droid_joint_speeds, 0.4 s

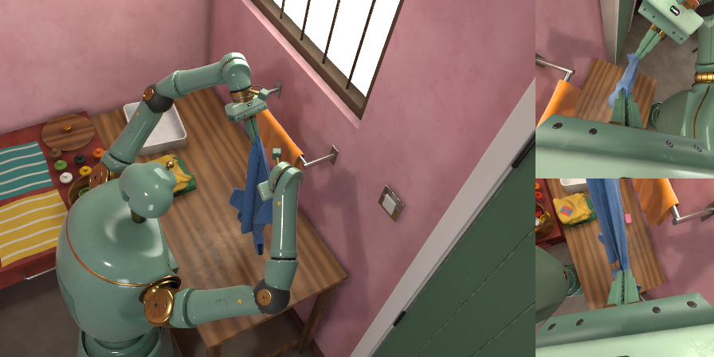R joints 140 35 -77 85 -96 116 -61, 488 -111 496, 21 44 -87, 98 -11 17, 2. L joints 153 17 -94 54 -73 115 -66, 496 34 575, 9 -57 -82, -99 -15 0, 3. Torso joints 221. Base. Camera -95 -833 1672, 39 51 -77, 87 -49 12

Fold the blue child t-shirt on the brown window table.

[-0.57, 0.20, 0.40, 0.42, 0.24, -0.69, 0.67, 1.00, 0.00, 0.00, 0.00, 0.01, 0.00, 0.00, 0.00, 1.00, 0.000, 0.000, 0.000, 0.000]
